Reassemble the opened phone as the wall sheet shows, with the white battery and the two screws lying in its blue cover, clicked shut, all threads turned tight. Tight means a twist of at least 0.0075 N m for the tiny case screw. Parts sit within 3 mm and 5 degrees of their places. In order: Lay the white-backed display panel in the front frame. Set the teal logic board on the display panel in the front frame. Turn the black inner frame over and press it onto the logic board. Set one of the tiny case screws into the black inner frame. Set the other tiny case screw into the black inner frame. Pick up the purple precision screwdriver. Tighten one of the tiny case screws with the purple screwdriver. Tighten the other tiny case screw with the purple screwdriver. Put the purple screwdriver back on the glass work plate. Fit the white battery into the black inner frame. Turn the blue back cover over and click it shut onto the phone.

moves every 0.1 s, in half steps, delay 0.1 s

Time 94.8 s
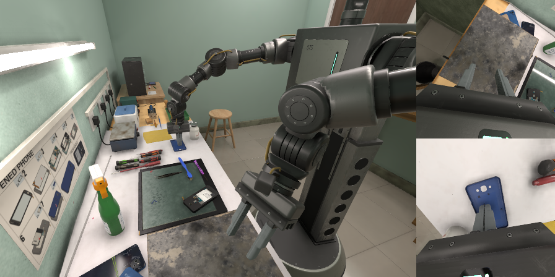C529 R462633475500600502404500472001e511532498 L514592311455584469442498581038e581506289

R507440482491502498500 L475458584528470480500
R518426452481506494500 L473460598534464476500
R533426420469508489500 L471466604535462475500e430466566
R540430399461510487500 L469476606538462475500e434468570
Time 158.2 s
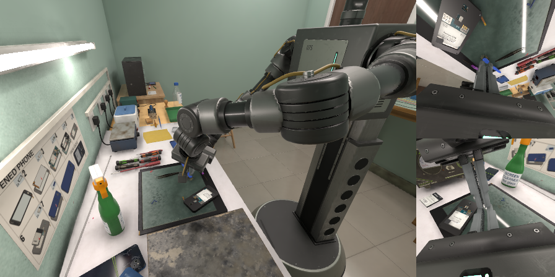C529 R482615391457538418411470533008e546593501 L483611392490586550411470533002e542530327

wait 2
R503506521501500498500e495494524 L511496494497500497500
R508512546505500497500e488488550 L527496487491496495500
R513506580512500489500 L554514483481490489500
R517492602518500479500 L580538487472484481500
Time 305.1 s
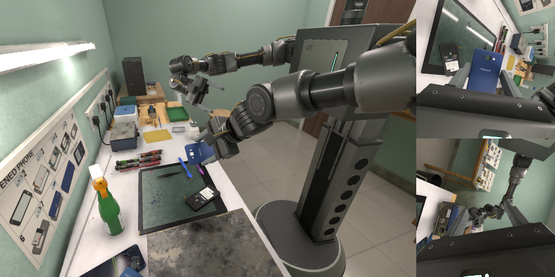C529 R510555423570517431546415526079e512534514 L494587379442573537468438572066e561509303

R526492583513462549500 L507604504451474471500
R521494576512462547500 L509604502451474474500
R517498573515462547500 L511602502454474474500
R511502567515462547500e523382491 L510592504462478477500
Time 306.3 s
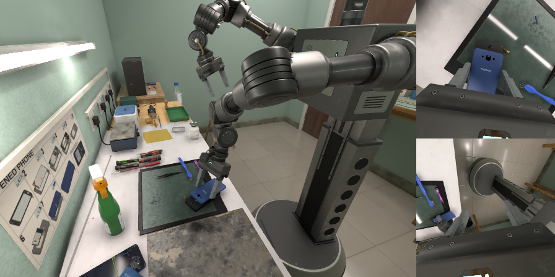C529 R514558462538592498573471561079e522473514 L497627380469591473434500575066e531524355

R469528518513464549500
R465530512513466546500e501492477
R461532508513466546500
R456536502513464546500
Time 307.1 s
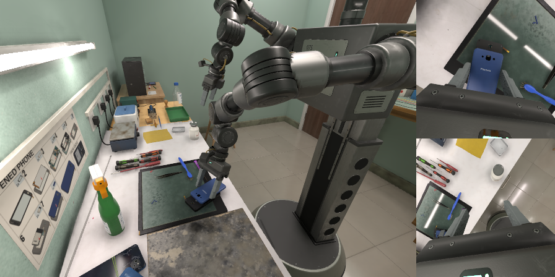C529 R498572466468593518544497590079e523471501 L497627380469591473434500575066e531524355

R468526488508480528500
R478518492504486520500
R487510494502492513500
hold
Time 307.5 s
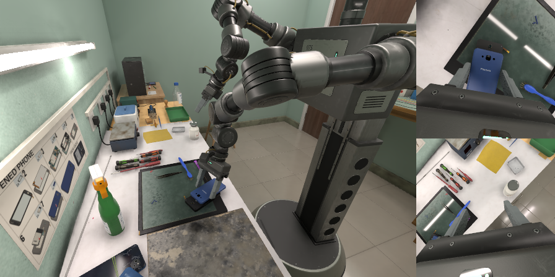C529 R491578463448584517530500596079e520476492 L497627380469591473434500575066e531524355

hold
R500500500
hold
L498500499
L488500490
L477500480
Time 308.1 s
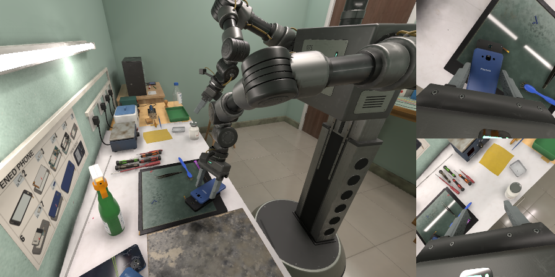C529 R490578462445582516528500596079e520477491 L497627380469591473434500575066e531524355

L476504476500498500500
R500500500 L480506483
L489506491
L497504497
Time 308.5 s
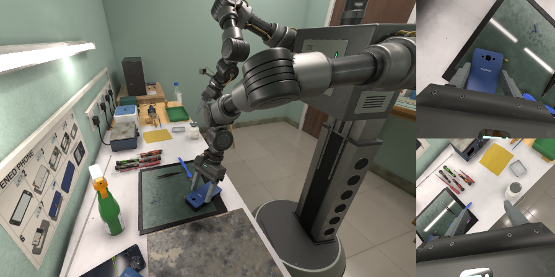C529 R490578462445582516528500596079e520477491 L492628376469591473434500575066e532525353

L500504500
hold
L502502501
hold
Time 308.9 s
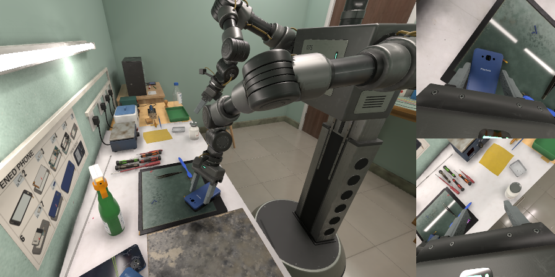C529 R490578462445582516528500596079e520477491 L492629376469591473434500575066e532525353

hold
L500500500
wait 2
L500502500
L500504500
L500506500
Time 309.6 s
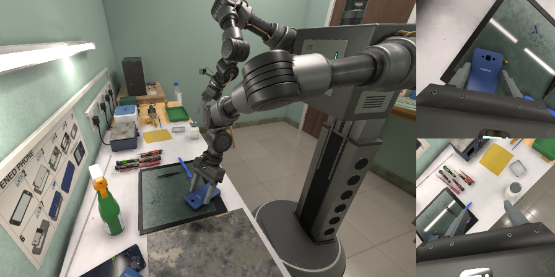C529 R490578462445582516528500596079e520477491 L492629376469591473434500575066e532526353

L500506500
hold
L500502500
Le501508498
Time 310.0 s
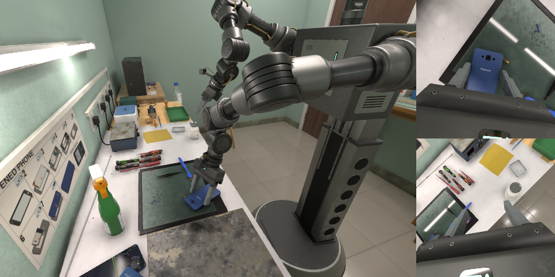C529 R490578462445582516528500596079e520477491 L492630376469591473434500575066e532526353

hold
hold
hold
L502498501
hold
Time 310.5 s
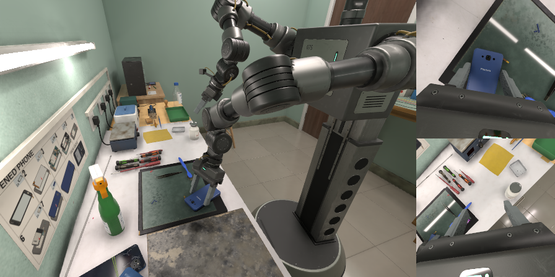C529 R490578462445582516528500596079e520477491 L492630376469591473434500575066e532527353

hold
L501500498
hold
L500502500
hold
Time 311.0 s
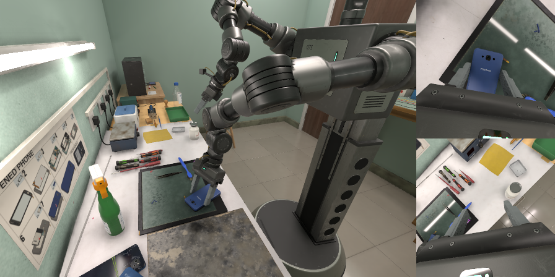C529 R490578462445582516528500596079e520477491 L492630376469591473434500575066e532527352

hold
hold
L500498500500500500507
hold
hold
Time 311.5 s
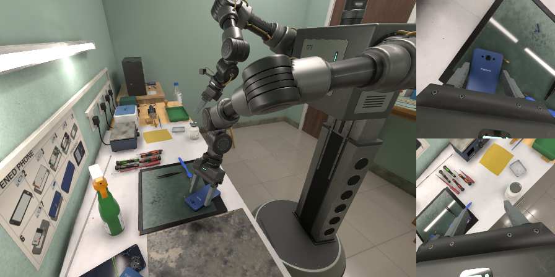C529 R490578462445582516528500596079e520477491 L492630376469591473434500575073e532527352

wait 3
L500492500
L502486501
L503488503
L506496505500500500497
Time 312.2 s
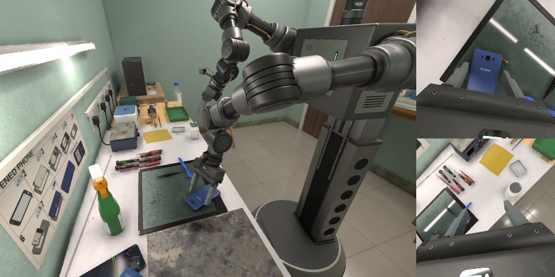C529 R490578462445582516528500596079e520477491 L492629376469591473434500575073e532526352

L509500508
L511500509
L506500505500500500497
hold
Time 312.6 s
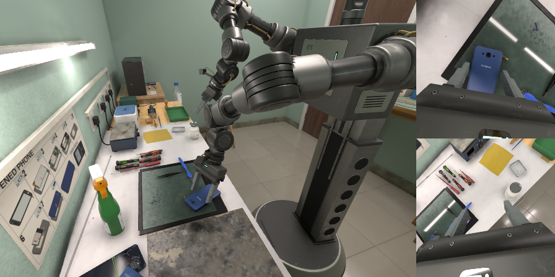C529 R490578462445582516528500596079e520477491 L494629377469591473434500575070e532526353

L500500500500500500497
hold
L500500500500500500497
hold
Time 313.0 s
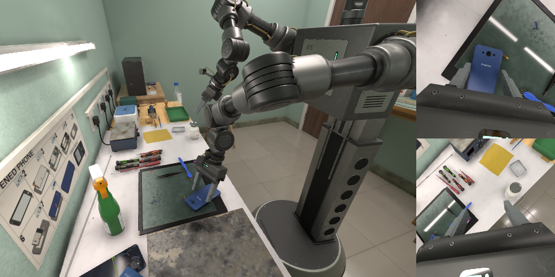C529 R490578462445582516528500596079e520477491 L494629378469591473434500575065e532526353

L501500498500500500497
hold
L500500500500500500497
hold
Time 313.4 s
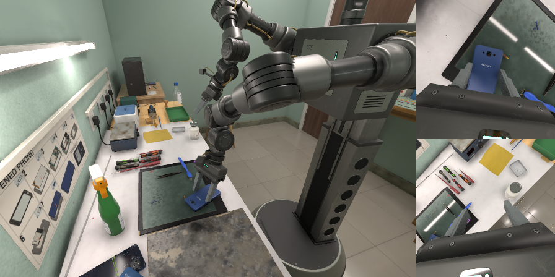C529 R490578462445582516528500596079e520477491 L494629377469591473434500575059e532526353

L502500501500500500497
hold
L500498500500500500497
hold
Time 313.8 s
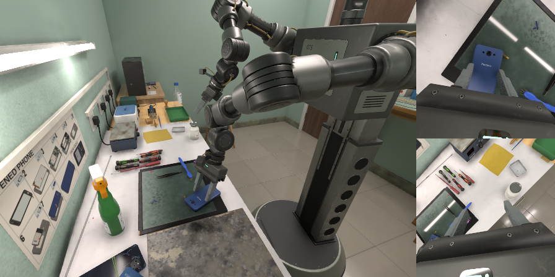C529 R490578462445582516528500596079e520477491 L494629378469591473434500575053e532526353

L500500500499500502497
hold
L500500500500500500497
L500500500
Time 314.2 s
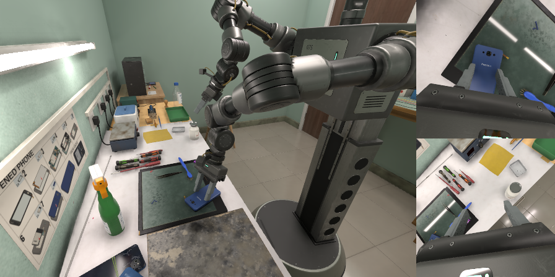C529 R490578462445582516528500596079e520477491 L494629378469591473434500575047e532526353

L500504500
L500508500
L500508500
L500508500
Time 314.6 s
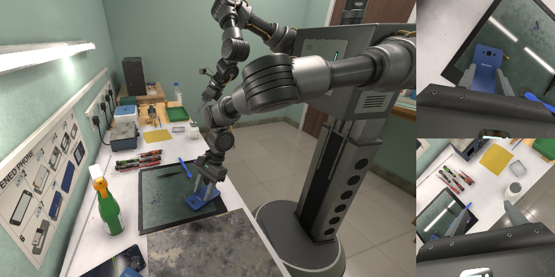C529 R490578462445582516528500596079e520477491 L494629378469591473433500575044e532527353

hold
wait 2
L501512498
L501514498
L501518498
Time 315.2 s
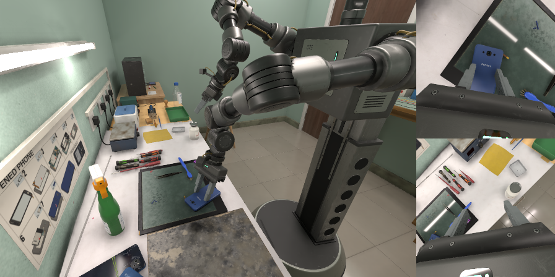C529 R490578462445582516528500596079e520477491 L494629378469591473434500575044e532527353

L501520498
L501524498
L500524500
hold
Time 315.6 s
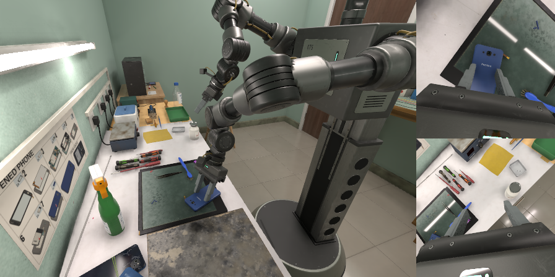C529 R491578462445582516528500596079e520477491 L494630378468591472434500575044e532528353

hold
hold
L501514498
R496502499 L501500498
L503478500
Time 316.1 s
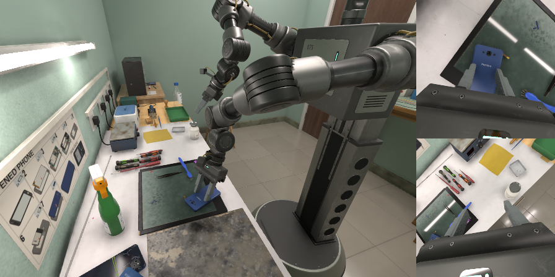C529 R491578462445582516528500596079e520477491 L494630378468591472434500575044e532528353

L507454498501500498536
L527430499
L548420499
L558422497e505430485
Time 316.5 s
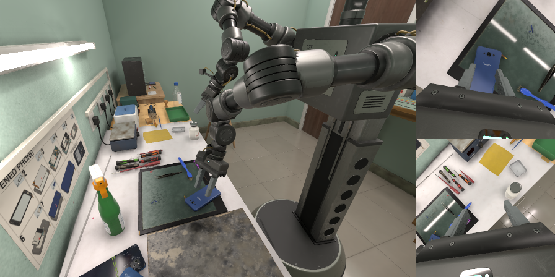C529 R490578462445582516528500596079e520477491 L496622377469591473434500575052e532521351

L555432497e504422501
L549442495e506426505
L539454497e506440508
L528468498e505454512
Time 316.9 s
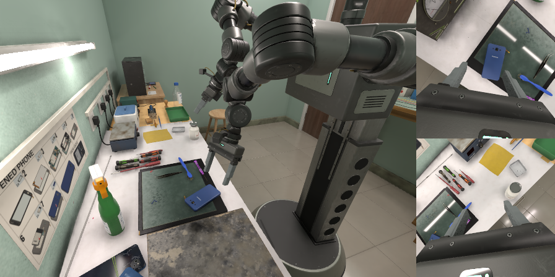C529 R490578462445582516528500596079e520477491 L506608377469591473434499575080e533506349

L517480499e504466511
L508490499
L503496500
hold
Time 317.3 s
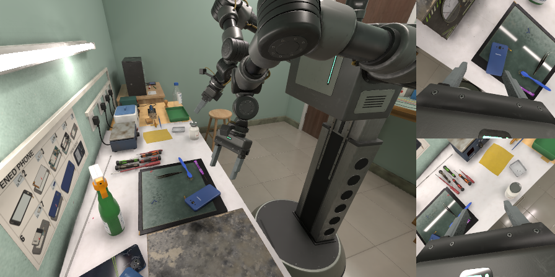C529 R490578462445582516528500596079e520477491 L511602377469591473434500575080e534499350

hold
hold
hold
hold
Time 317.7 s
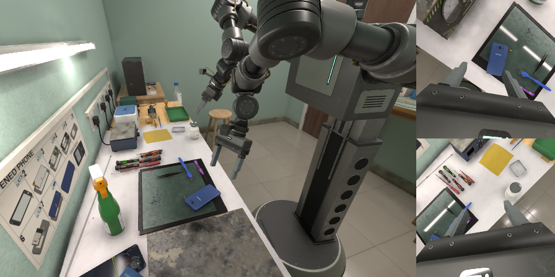C529 R490578462445582516528500596079e520477491 L511602377469591473434500575080e534499350

hold
hold
hold
hold
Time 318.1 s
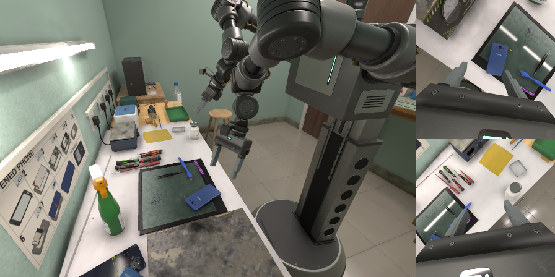C529 R490578462445582516528500596079e520477491 L511602377469591473434500575080e534499350

done
